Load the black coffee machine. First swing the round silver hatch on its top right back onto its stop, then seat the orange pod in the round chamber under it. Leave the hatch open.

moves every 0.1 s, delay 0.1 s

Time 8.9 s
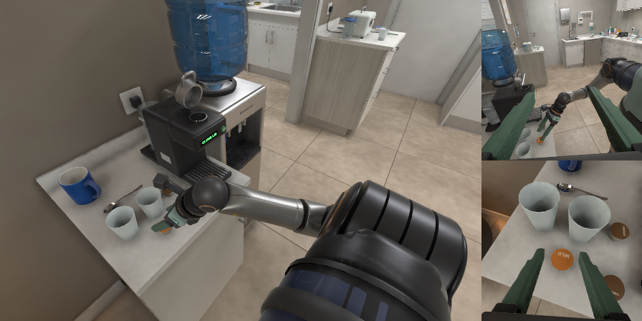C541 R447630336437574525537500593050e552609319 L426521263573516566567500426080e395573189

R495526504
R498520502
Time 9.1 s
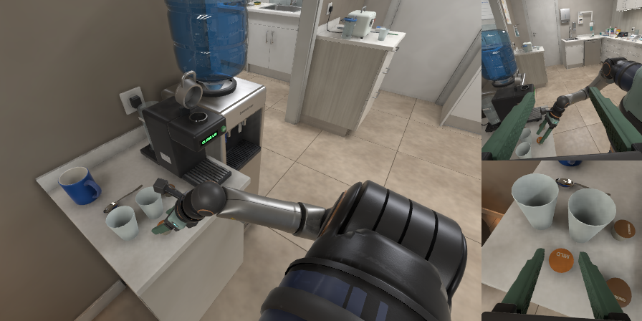C541 R445636337438574525537500593050e552610318 L426521263573516566567500426080e395573188

R499511501
R500504500
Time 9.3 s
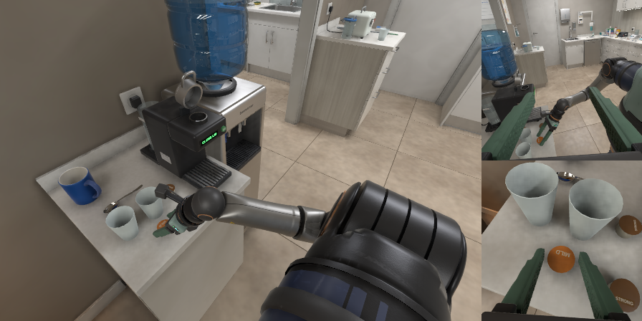C541 R445640337438574525537500593050e552611317 L426521263573516566567500426080e395573189

hold
R500500500500500500497
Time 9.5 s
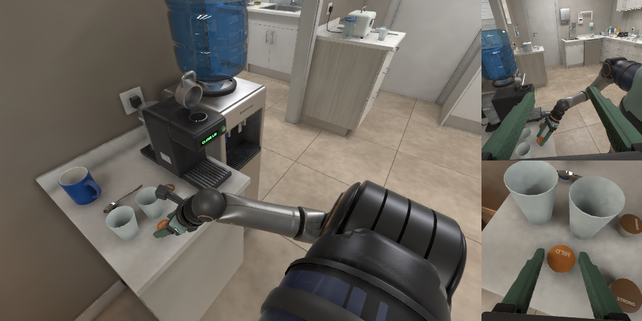C541 R445640337438574525537500593050e552611316 L426521263573516566567500426080e395573189

R500499500
R500499500500500500497
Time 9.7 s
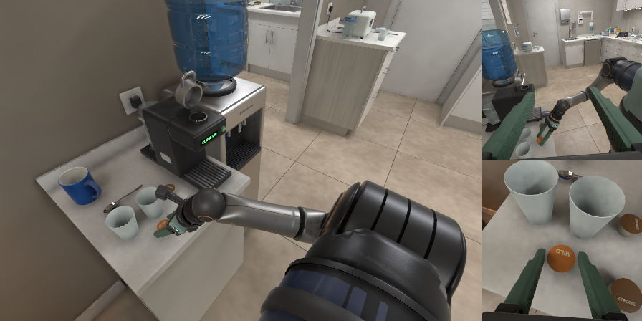C541 R445640337438574525537500593047e552611316 L426521263573516566567500426080e395573189

hold
R500500500500500500497
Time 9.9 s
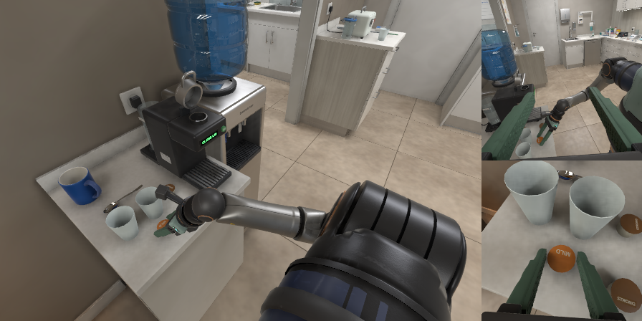C541 R445640337438574525537500593044e552611316 L426521263573516566567500426080e395573189

hold
R500500500500500500497
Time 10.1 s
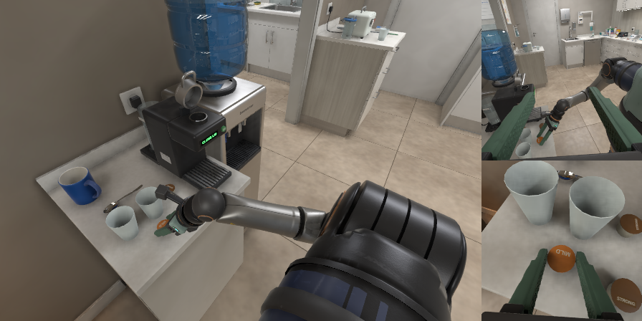C541 R445640337438574525537500593041e552611316 L426521263573516566567500426080e395573189

hold
R500500500500500500497
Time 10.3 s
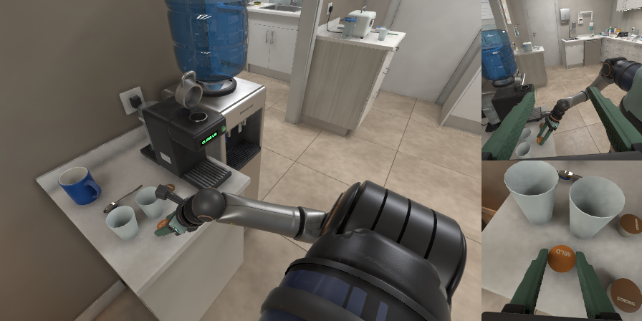C541 R445640337438574525537500593040e552611316 L426521263573516566567500426080e395573189

hold
hold
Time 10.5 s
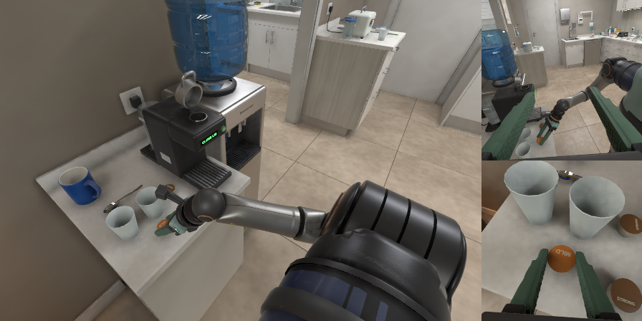C541 R445640337438574525537500593039e552611316 L426521263573516566567500426080e395573189

R500486500
R501471501500501500500
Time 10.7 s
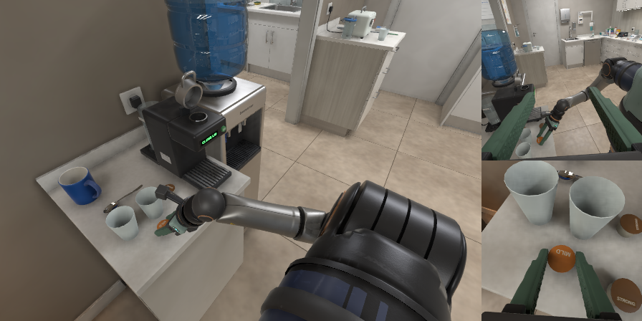C541 R445640337438574525537500593039e552611316 L426521263573516566567500426080e395573189

R503458502500504500500
R505450503500507499500
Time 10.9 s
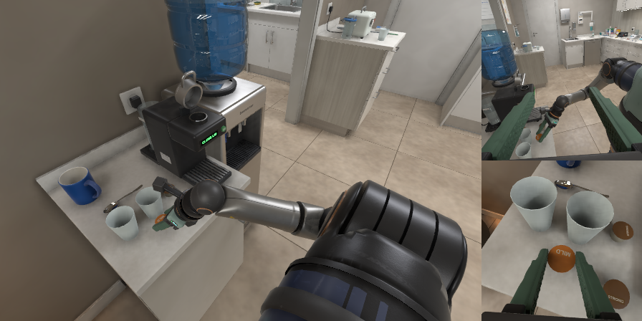C541 R445632337438574526538500592039e551610318 L426521263573516566567500426080e395573189

R507446504499509499500
R509446504499510500500
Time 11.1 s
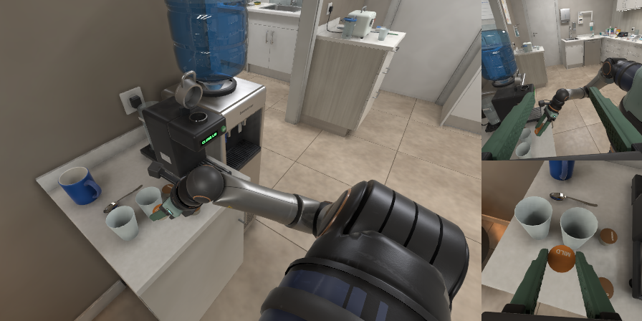C541 R447620338440574529543500590039e548609321 L426521263573516566567500426080e395573189

R509446504500511500500e474480527
R508448504500511500500e476466537
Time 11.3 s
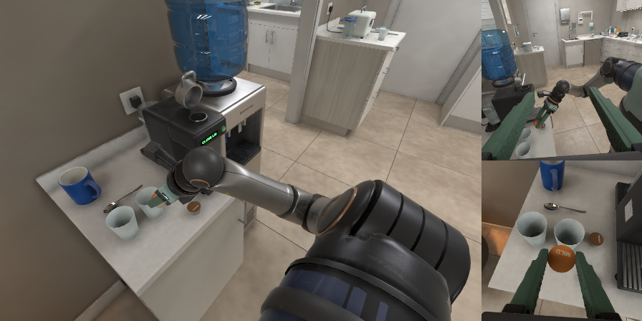C541 R449608339442574534551500586039e542607325 L426521263573516566567500426080e395573189

R509447505500510500500e477458537
R510447506500510499500e478453534
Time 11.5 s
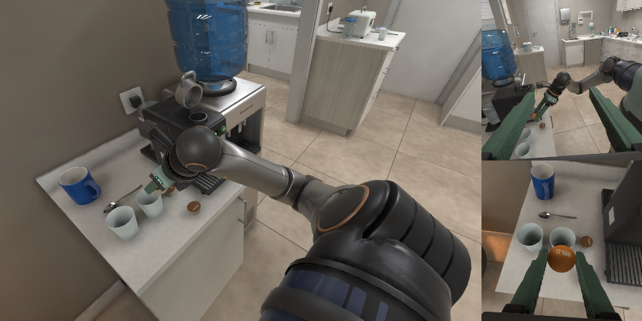C541 R451596340445574539558500582039e537600333 L426521263573516566567500426080e395573189

R512449512500511499500e486449531
R515456521500511500500e500451524
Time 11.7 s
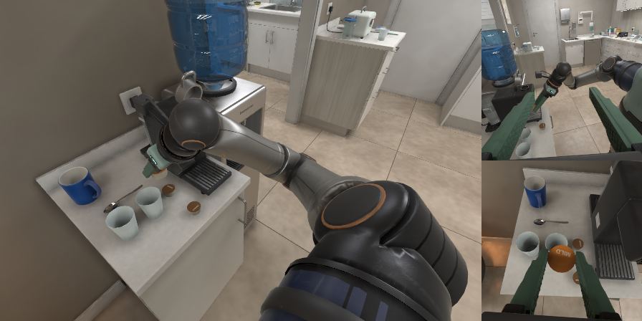C541 R453585341449574543564500577039e532590340 L426521263573516566567500426080e395573189

R520466534500511500500e522454518
R523479543500509500500e540459510
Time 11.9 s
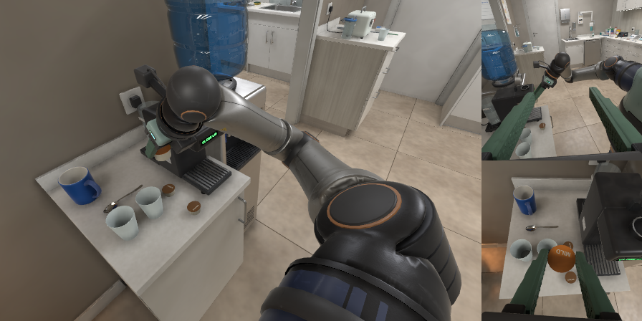C541 R457575347453574548571500571039e531579345 L426521263573516566567500426080e395573189

R524491549500508500500e551465503
R523500550500506500500e546476496
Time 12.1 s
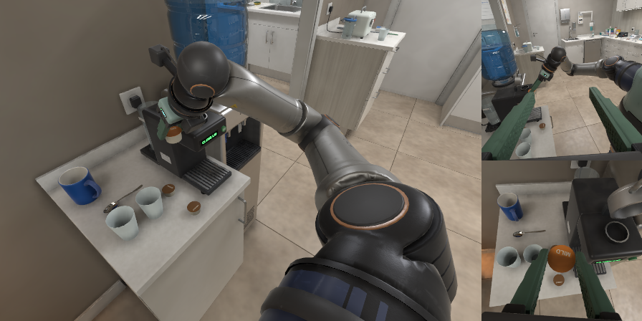C541 R462572357456574551576500565039e540571348 L426521263573516566567500426080e395573189

R523502550501506500500e538484493
R522502547501506500500
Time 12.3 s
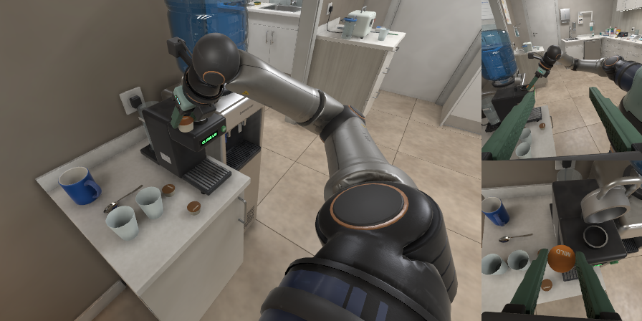C541 R467572368459575552579500562039e550565348 L426521263573516566567500426080e395573189

R518502538500505500500
R512501525500503500500
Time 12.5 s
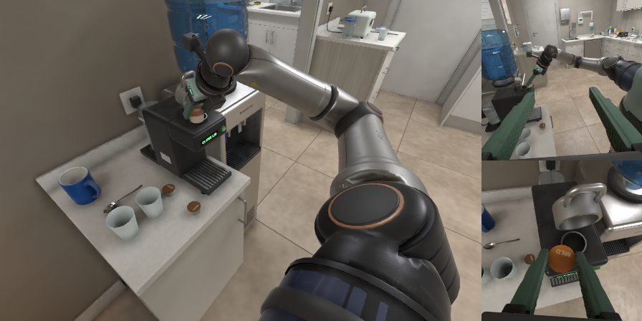C541 R472573378461574554582500558039e557562346 L426521263573516566567500426080e395573188

R506501513
hold
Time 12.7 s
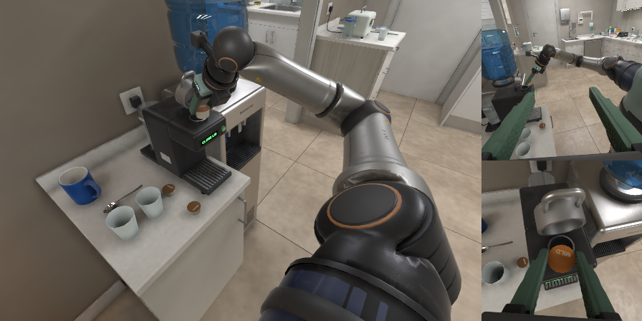C541 R474573383462574555583500556039e559561346 L426521263573516566567500426080e395573188

R500500500
hold
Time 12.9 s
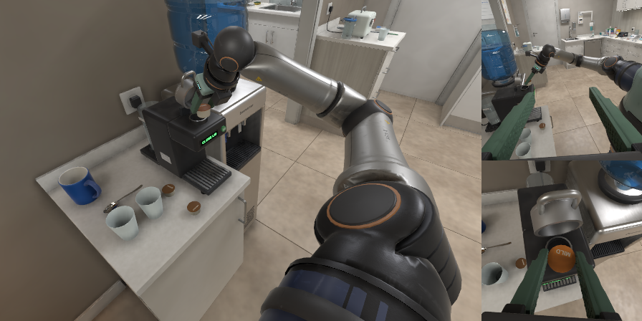C541 R474573383462574555583500556039e560561345 L426521263573516566567500426080e395573189

hold
hold
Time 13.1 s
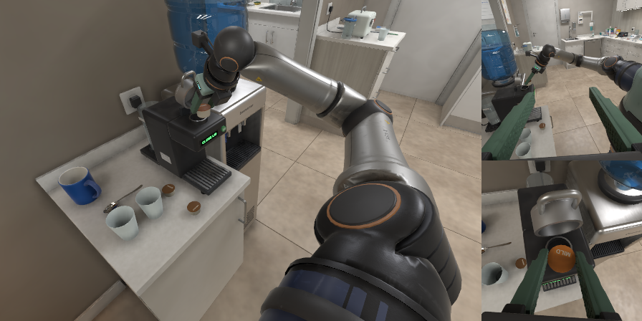C541 R474573383462574555583500556039e560561345 L426521263573516566567500426080e395573189

R498493501
R496485503
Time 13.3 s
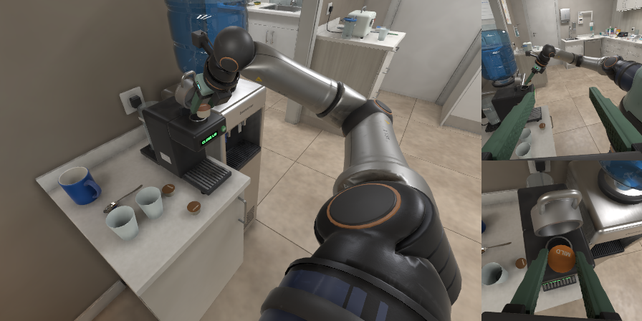C541 R474573383462574555583500556039e560561345 L426521263573516566567500426080e395573189

R494482505
R493484506
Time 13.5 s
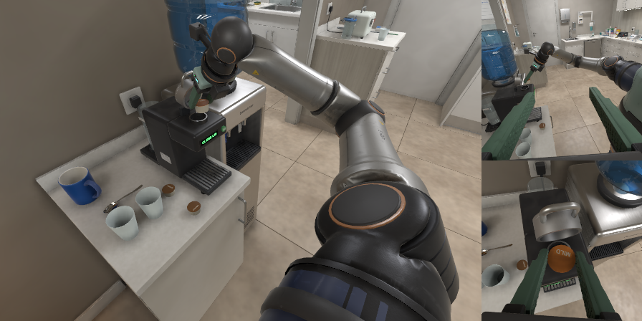C541 R473569384462574555583500557039e557562346 L426521263573516566567500426080e395573189

R493488506
R493492505
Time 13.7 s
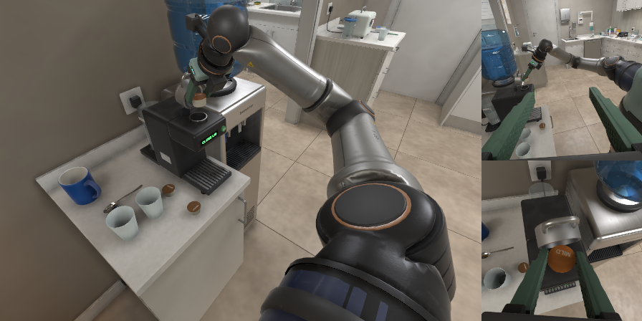C541 R472566385462574555582500557039e553562347 L426521263573516566567500426080e395573189

R493495505
R494496504
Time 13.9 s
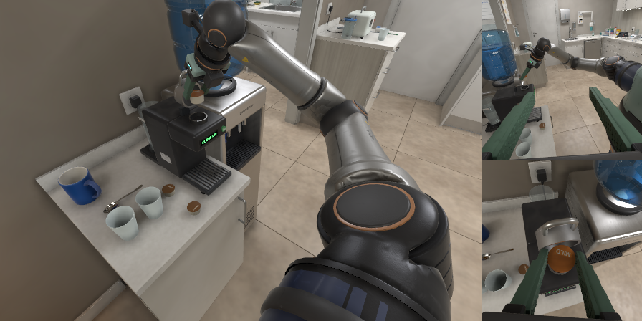C541 R470564386462575555583500557039e550562348 L426521263573516566567500426080e395573189

R496498503
R497499502
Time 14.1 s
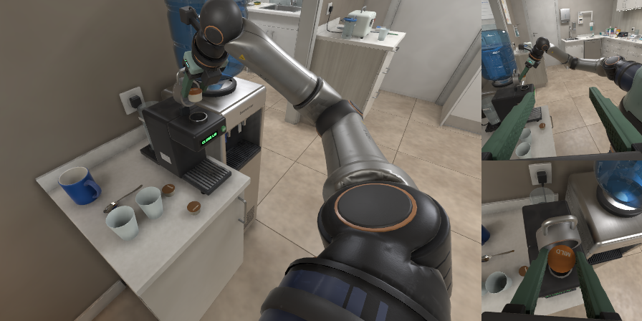C541 R469564387462575555582500557039e548563349 L426521263573516566567500426080e395573189

R498499501
hold
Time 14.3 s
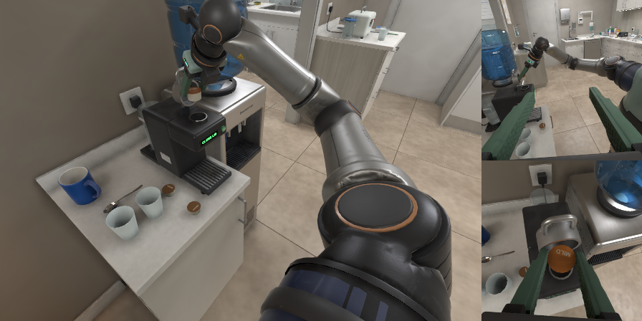C541 R469563387462575555582500557039e547563349 L426521263573516566567500426080e395573189

hold
R501500499
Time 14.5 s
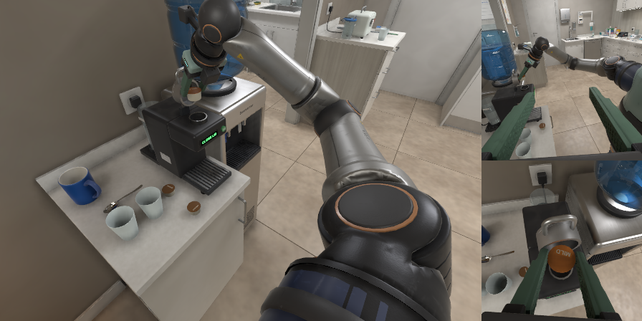C541 R469563387462575555582500557039e547563349 L426521263573516566567500426080e395573189

R504501497
R508506496
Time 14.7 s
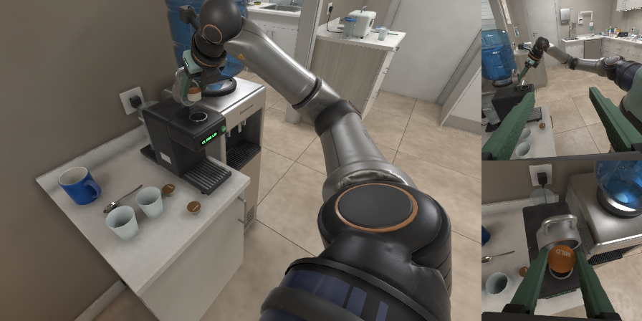C541 R469563387462574555582500557039e548563349 L426521263573516566567500426080e395573189

R509513496
R508520497
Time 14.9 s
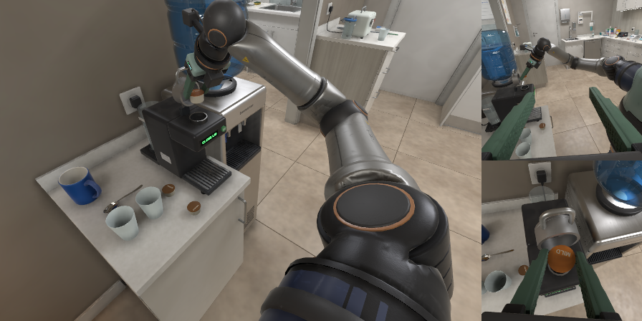C541 R471565386462574555583500556039e550562348 L426521263573516566567500426080e395573189

R507524498
R504520499
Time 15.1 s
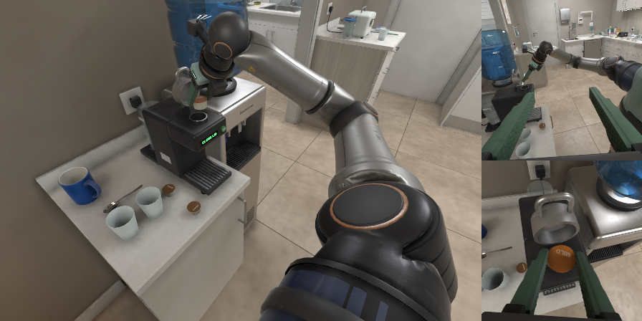C541 R473570386462574555583500556039e555562347 L426521263573516566567500426080e395573189

R500512500
R499505500
